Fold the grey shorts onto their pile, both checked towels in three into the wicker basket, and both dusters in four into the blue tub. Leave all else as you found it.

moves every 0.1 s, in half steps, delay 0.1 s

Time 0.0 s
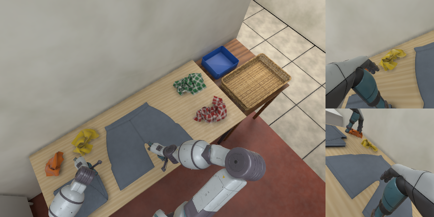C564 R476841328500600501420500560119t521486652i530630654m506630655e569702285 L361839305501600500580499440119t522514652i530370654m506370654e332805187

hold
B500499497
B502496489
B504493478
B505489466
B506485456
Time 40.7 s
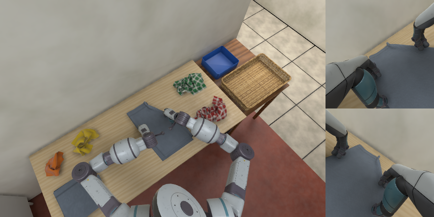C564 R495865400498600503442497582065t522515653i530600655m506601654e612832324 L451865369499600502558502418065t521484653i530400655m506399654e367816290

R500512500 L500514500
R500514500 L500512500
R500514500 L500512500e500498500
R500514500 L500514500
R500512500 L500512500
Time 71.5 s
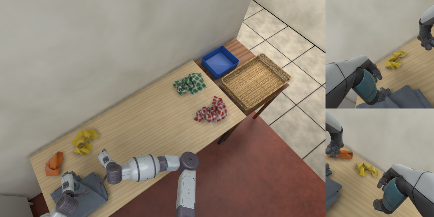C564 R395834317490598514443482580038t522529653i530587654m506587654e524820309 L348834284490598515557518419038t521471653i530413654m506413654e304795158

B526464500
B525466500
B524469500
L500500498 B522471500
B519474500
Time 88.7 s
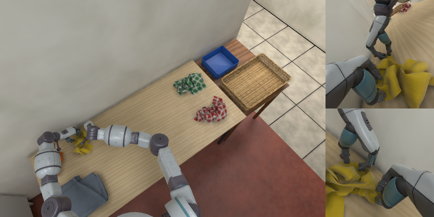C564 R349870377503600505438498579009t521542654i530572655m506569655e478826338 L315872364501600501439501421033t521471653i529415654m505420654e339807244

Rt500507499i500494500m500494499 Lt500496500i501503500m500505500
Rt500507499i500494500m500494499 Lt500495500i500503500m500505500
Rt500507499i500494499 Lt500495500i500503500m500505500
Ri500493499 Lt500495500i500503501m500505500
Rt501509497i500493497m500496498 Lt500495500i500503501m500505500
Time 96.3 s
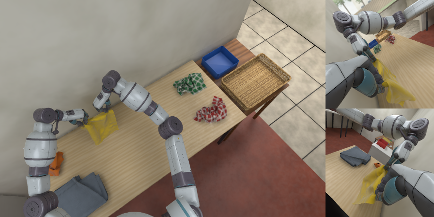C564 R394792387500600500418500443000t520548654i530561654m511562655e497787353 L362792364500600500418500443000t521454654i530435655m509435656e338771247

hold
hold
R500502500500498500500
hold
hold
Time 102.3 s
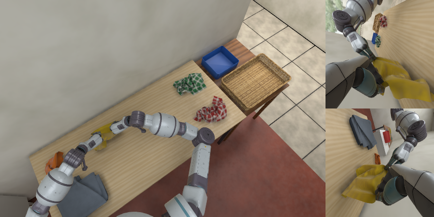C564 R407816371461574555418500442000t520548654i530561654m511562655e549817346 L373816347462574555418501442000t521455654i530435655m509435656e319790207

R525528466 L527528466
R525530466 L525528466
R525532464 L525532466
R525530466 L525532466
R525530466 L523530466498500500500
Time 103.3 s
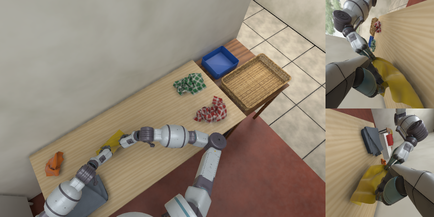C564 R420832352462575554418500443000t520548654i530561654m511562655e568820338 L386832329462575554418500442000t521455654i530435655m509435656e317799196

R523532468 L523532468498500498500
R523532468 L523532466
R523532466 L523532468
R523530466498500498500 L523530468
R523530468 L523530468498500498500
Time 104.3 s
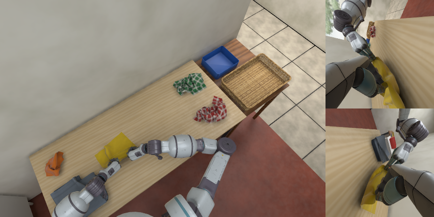C564 R432847335464578551418500442000t520548654i530561654m511562655e582820330 L398847312464578551418500442000t521454654i530435655m509435656e318808189

R511512482493500497500 L513512482495500497500
R510510484 L512510486495500497500
R508508489498500498500 L508508489
R505504493 L505504493
hold
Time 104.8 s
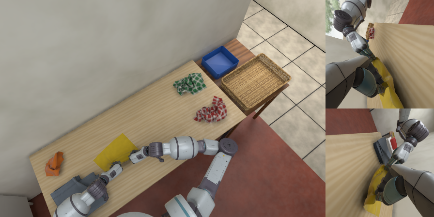C564 R435850331466581548418500442000t520548654i530560654m511562655e585820328 L401850307466581548418500442000t521454654i530435655m509435656e318809188

hold
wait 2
R496496503498500498500 L496498503498500498500
R493494505495498497500 L494494503495498497500
R485492510491496493500 L489490506493496493500
R482490515491496491500 L485488508491496491500
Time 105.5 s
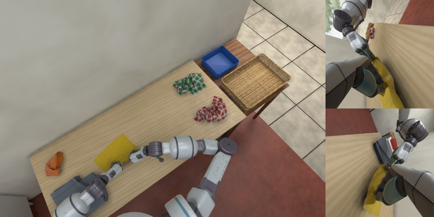C564 R435849331467582547419500442000t520548654i530560654m511562655e583820329 L401850307467582547419500442000t521454654i530435655m509435656e318808188

R478488517489494492500 L481490511489494492500
R474490518488494490500 L481492511486494490500
R472492518488494490500e449504526 L482492513486494490500
R473494520488494490500 L480492513488494490500
R473496522486494490500 L478496513488494490500
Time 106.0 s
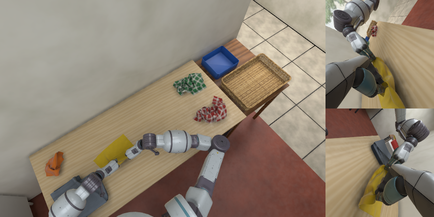C564 R429847335472589537422501438000t520548654i530560654m511562655e572821335 L397847310472589536422500438000t521454654i530435655m509435656e317804190

R469496523486494490500 L476496516488494490500
R467498523488496490500 L474498518488494490500
R467502525488496490500 L474500518488494490500e500488512
R466506527488494490500 L473504520488496490500e500490512
R464510528488494488500 L471508523488496490500e500496510
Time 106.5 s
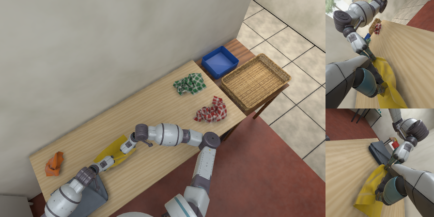C564 R421847341478595524425500434000t520548654i530560654m511562655e558823341 L391847313479595525425501434000t521454654i530435655m509435656e317802192

R462512530490496487500 L469512525488494490500
R462518530490496487500 L467516525488494490500
R462520532490494489500 L469518525490494489500
R464520532488494490500 L469520525490494489500
R466520529490496489500 L469522525491496491500
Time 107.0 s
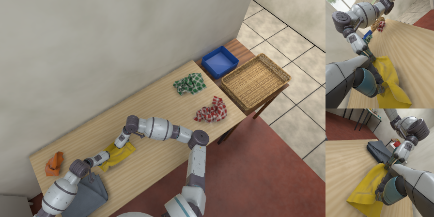C564 R412851348488598513429500430000t520548654i530560654m511562655e541825345 L383851319487598514428500430000t521454654i530435655m509435656e318802196

R470524527493498491500 L471524525491498491500
R470530527495498493500 L473528524493498491500
R472530527493498493500e454498503 L473532524493496493500
R473532524493498491500 L475534524493496493500
R477532522495498493500 L479532521493498493500
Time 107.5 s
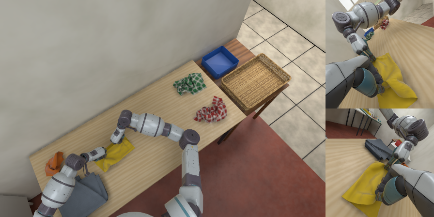C564 R404858355495600504431500428000t520548654i530560654m511562655e527826346 L376858326495600505431500428000t521455654i530435655m509435656e320806201

R482528515495498495500 L482528517495498495500e504508516
R488518512497500496500 L488520512497498496500
R493508505 L495510507
hold
R502500500
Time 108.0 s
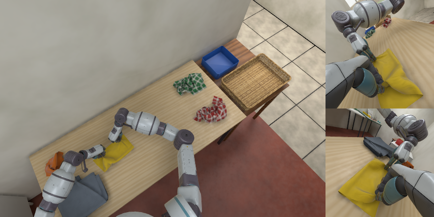C564 R400864359500600500431500427000t520548654i530560654m511562655e519827346 L372864329500600500432500427000t521455654i530435655m509435656e321808205

hold
hold
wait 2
R500500502
hold
hold
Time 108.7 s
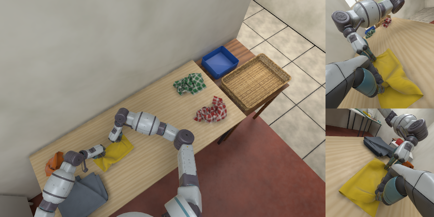C564 R400864359500600501431500427000t520548654i530560654m511562655e519827346 L372864329500600501432500427000t521455654i530435655m509435656e321808205

hold
R498504502 L498504500
R494508503 L498508502
R495512505 L497512505
R495512505 L497512505
R495512505 L496512503
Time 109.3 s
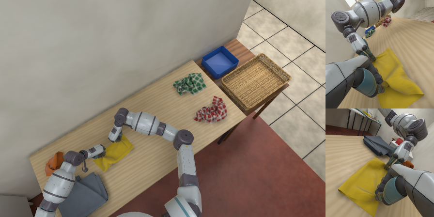C564 R400866360500600500431500427000t520548654i530560654m511562655e518828346 L372866330500600501432500427000t521455654i530435655m509435656e321809205

R494510503 L498510500
R496506503 L498506500
hold
hold
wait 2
Rt506538482 Lt505460482m498516492
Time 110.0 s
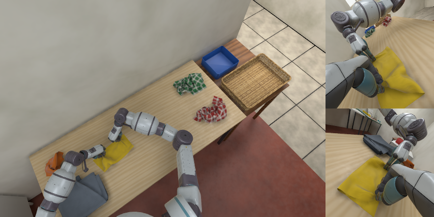C564 R399868361500600501431500427000t520548654i530560654m511562655e517828345 L371868330500600501432500427000t521455654i530435655m509435656e321810205

Rt504523490i499491495m496496496 Lt503474489i499512494m497507495
Rt502497498i500516502m496514500 Lt501501497i500489499m497488499
Rt501478500i501528501m497525500 Lt500520499i500475500m498472500
Rt501472501i500526501m498529500 Lt501526500i500478500m499477499
Rt500478501i500519499 Lt500521501i500481501m499484499
Rt500492499m499508499 Lt500508500i500492500
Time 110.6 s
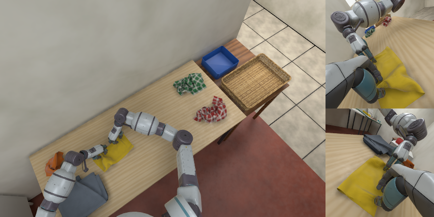C564 R399868361500600500431500427034t521531654i530585655m506585655e517828345 L371868330500600501432500427036t522470653i530415654m507412656e321810205

Lt500501500
Ri500501500
hold
R500500502
R502500502t500500501m500500501 L498498498
R502498502 L497498496
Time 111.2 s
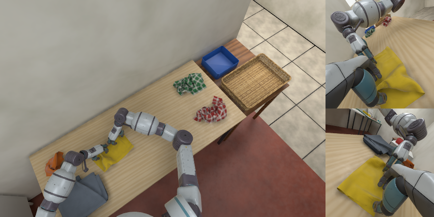C564 R399868361500600500431500427050t521523653i530593654m505593654e517828345 L371868330500600501432500427050t522477653i530407654m506407654e321810205

R503498504 L497498496
R503498506 L497498494
R505498505 L495498495
R505496505 L495498495
R507494505 L495494495
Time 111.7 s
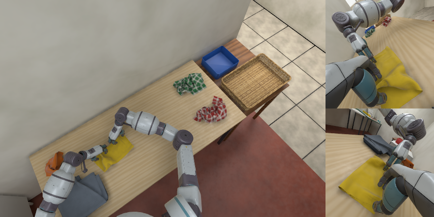C564 R400867362500600500431500427050t521523654i530593654m505593655e518828345 L370867329500600501432500427050t522477653i530407654m506407654e321810204

R507492505 L495490493
R507486507 L493486491
R510482511 L492484489
R510480513 L490480489
R510478513 L488476490
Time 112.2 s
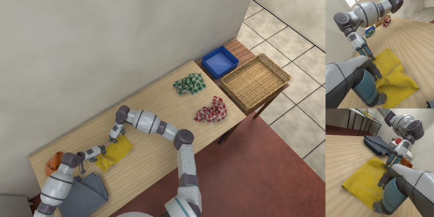C564 R402864364500600500431500427050t521523654i530593654m505593655e519827346 L368864327500600501432500427050t522477653i530407654m506407654e320809202

R510474515 L484472490
R513470518e503478508 L484470490e495480491
R511466521e502474510 L482468491e495478491
R510460525 L478462489e494480489
R510458529 L474458490e494482489
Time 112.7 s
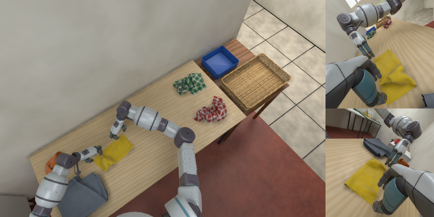C564 R405856369500600500431500427050t521523654i530593654m505593655e520822348 L364856324500600501432500427050t522477653i530407654m506407654e319805199

R511452533 L472452490e495480491
R511448535 L472448490e495478491
R511450535 L470448490e495478491
R505466521 L481466495e495480497
R501490508 L493490497e498494500
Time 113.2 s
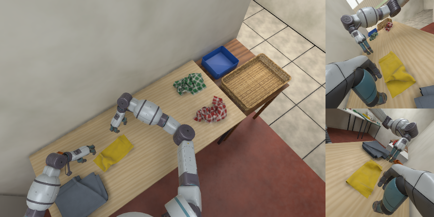C564 R408843377499600500431500427050t521523654i530593655m505593655e519815350 L357843322500600501432501427050t522477653i530407654m506407654e317799195

hold
hold
R499506492t500502500i500499500m500497500 L507506505
R496512484t500505500i500495500m500494500 L513514508
R493522479t500506500 L518522511
